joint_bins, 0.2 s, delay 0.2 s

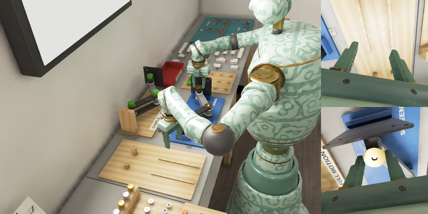R joints 65 31 -65 110 115 -133 26, 429 -124 120, 0 0 -100, -100 -6 0, 39. L joints 90 81 -88 124 119 -104 56, 370 368 169, 0 -1 -100, 34 94 -1, 60. Torso joints 334. Base. Camera -27 1202 1018, 38 -71 -59, -91 -41 -8

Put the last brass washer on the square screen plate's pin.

127 128 128 127 126 129 126 67 128 128 128 128 128 128 128 138 128 128 128 128
